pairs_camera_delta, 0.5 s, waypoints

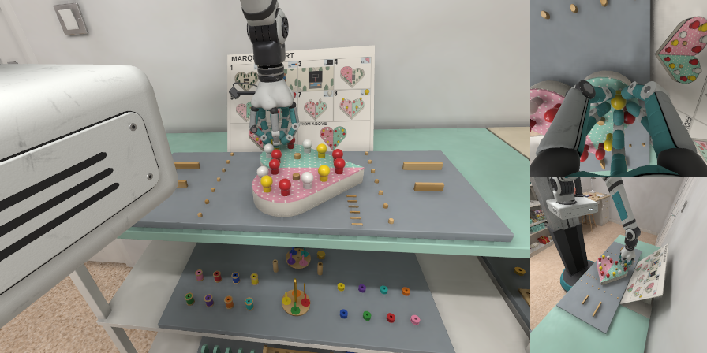R 27 -96 713, 9 85 52, 95 -23 23, 26, tips 0 -21 145, 20 -7 145, 12 17 145, -12 17 145, -21 -6 145. Base. Camera 1179, -8 -85 -52

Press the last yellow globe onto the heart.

position x=-11 y=-59 z=-69 grip=+23 thumb thumb_x=+0 thumb_y=-12 thumb_z=+2 index index_x=+11 index_y=-3 index_z=+2 middle middle_x=+6 middle_y=+8 middle_z=+1 ring ring_x=-7 ring_y=+10 ring_z=+1 little little_x=-11 little_y=-4 little_z=+2 | base forward=+0 left=+0 turn_left=+0.0
